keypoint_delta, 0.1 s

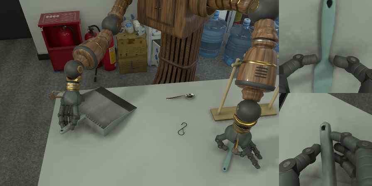R -296 780 627, -7 72 -69, -70 46 55, 22, tips 0 -17 144, 23 17 146, 0 23 146, -23 16 146. L 349 825 525, -1 100 -3, -87 0 50, 25, tips 0 22 129, 23 -103 129, 0 -21 130, -23 -103 129. Camera 1584, -1 69 72, 100 1 0

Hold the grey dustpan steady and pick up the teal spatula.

R500500500491506508512493491t500512496i500493498m500495499r500494498 L502503500495499501503499497t500500500i500500500m500500500r500500500
